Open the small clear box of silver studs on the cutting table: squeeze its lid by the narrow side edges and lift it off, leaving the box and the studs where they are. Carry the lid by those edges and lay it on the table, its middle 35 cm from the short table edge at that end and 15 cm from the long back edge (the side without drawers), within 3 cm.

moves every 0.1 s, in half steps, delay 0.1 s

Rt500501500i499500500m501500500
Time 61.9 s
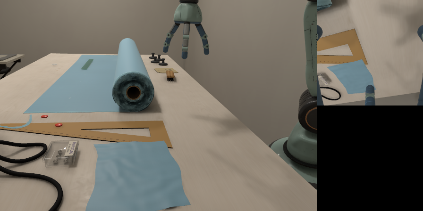C519 R520527461500600499579499439142t500418647i571541647m429541647e598474424

R493502491500504502500t500510500i492496500m508496500
R480506478498512504500t500513504i483490505m517490505
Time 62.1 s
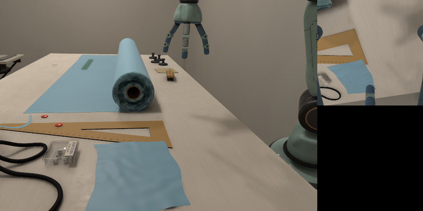C519 R520527461500600500579500439142t500419647i570540647m430540647e598474424

R467512463499518508500t500503500i497498500m503498500
R457516450497524510500t500500499i500499499m500499499
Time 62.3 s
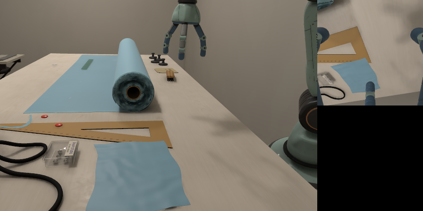C519 R517528458498600499576501435125t500428649i560535649m440535649e598474424

R450520438495528510500t500498498i503502497m497502497
R444526431495532512500t500501499i500500498m500500498
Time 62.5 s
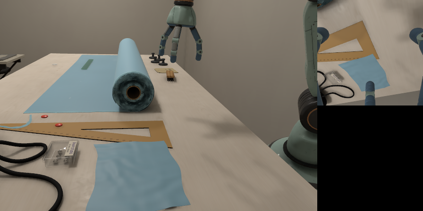C519 R512530451494600499569503427128t500427647i562536648m438536648e597475423

R439530427495532514500t500510501i487493502m513493502
R439532423493532515500t500530501i464479500m536479500
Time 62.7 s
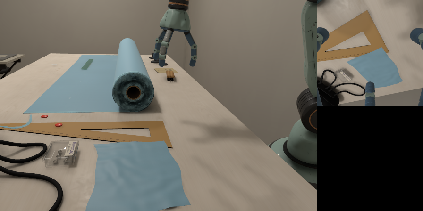C519 R506533444490599498559505420127t500428647i561535647m439535647e596475422

R439534423491532515500t500499499i502501499m498501499
R439536425491532513500
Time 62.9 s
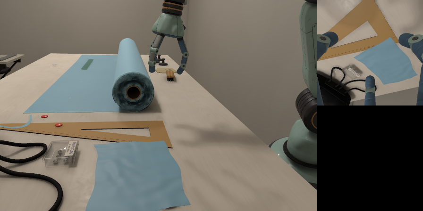C519 R499537435484599497549505413084t500445649i542524649m459524649e594476421

R441538425491532513500t500484498
R441538425489532515500
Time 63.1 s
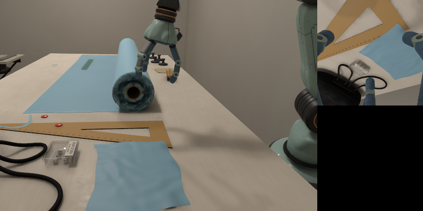C519 R492541427480598497537505407116t500431647i556532648m444532648e592477420

R441540429487530513500
R442540431487530513500
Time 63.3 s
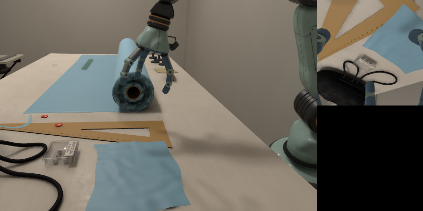C519 R487544421476597496529503404124t500429647i560535647m440535647e589478418

R442542433487532513500
R446540435487532513500
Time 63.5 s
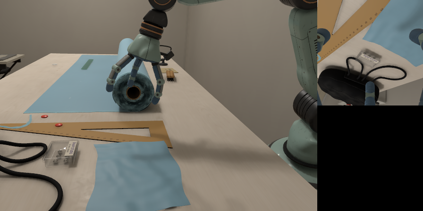C519 R481548413471596495517500402125t500429647i561535646m439535646e585480417

R448540440485530513500
R449538448485530513500
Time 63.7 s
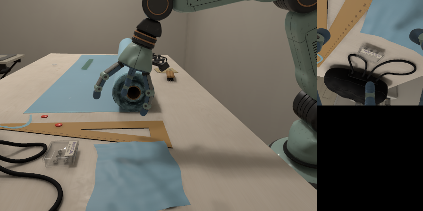C519 R473554404465594494502495400125t500429647i561535646m439535646e581482415

R452538454485530513500
R454534460483528514500
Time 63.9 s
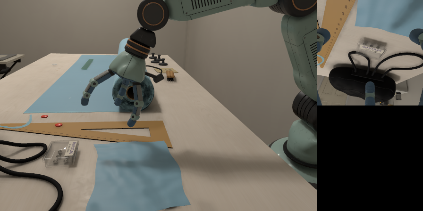C519 R467558399460592494491489401125t500429647i561535646m439535646e578484413

R461530467483526512500
R470524479487522509500
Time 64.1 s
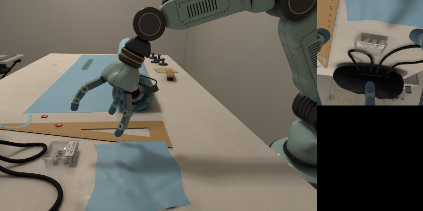C519 R462562394455589493481482403125t500429647i561535646m439535646e575487412

R475520486491516507500
R477518490492510505500
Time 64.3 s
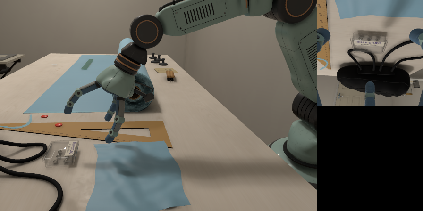C519 R459564392452588492474478406125t500429647i561535646m439535646e573488411

R483512493
R494506499
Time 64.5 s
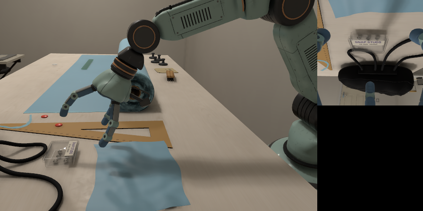C519 R457566391451587492471475408125t500429647i561535646m439535646e571490410

hold
hold
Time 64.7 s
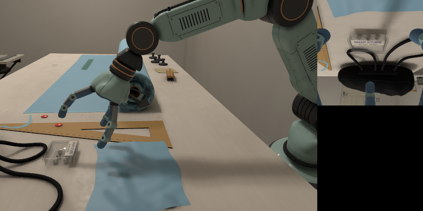C519 R456567391451587492471475408125t500429647i561535646m439535646e570490410

R484502499
R466508497500502500500
